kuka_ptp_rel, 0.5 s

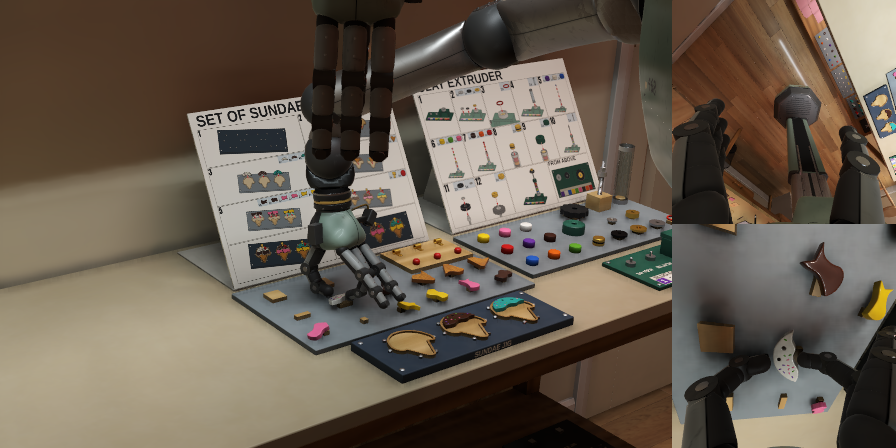R joints 55 57 -79 56 -71 3 -59, 469 -506 16, -11 15 -98, -81 56 18, 27, tips 0 -23 129, 23 101 130, 0 21 130, -23 102 129. L joints 153 32 -127 114 -72 47 -107, 449 185 507, 0 0 -100, 0 -100 0, 126, tips 0 76 145, 23 -74 147, 0 -74 147, -23 -74 147. Torso joints 812. Base. Camera 434 1120 765, 3 -93 -36, -100 -4 4

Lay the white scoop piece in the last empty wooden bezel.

R: PTP_REL {A1 0.03, A2 -0.29, A3 -0.10, A4 -0.54, A5 0.06, A6 0.10, A7 -0.24}
R: GRIP(16.5)
R: SET_thumb({thumb_x 0.0, thumb_y 5.2, thumb_z 0.2})
R: SET_middle({middle_x 0.0, middle_y -5.1, middle_z 0.1})
